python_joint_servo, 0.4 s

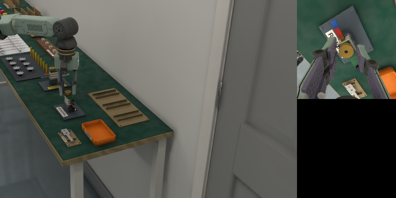R joints -50 103 74 113 71 99 57, 646 -71 95, 0 -1 -100, 83 -56 0, 32. Torso joints 563. Camera -9 -1458 867, 53 71 -47, 82 -58 6
arm.servo_j([-0.867, 1.802, 1.290, 1.979, 1.243, 1.722, 1.000])
arm.gripper.move(0.032)
torso.move(0.563)

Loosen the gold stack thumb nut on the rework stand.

arm.servo_j([-0.863, 1.792, 1.287, 1.979, 1.249, 1.730, 1.960])
